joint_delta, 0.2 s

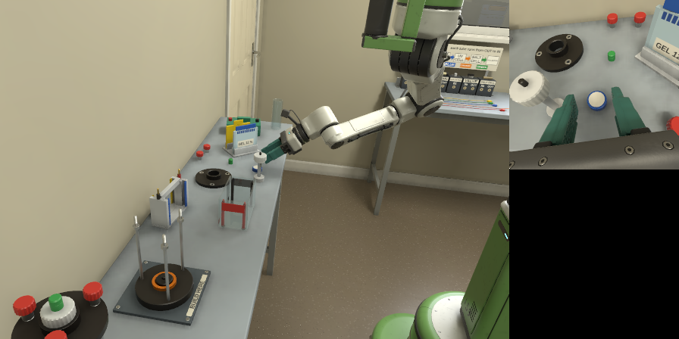R joints 112 63 -139 128 3 -28 -137, 710 -133 61, 77 21 -60, 27 -96 0, 47. Torso joints 546. Base. Camera 474 1025 619, 20 -86 -46, -97 -26 5

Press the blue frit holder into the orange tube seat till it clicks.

R498491497487494503499500 B500500500
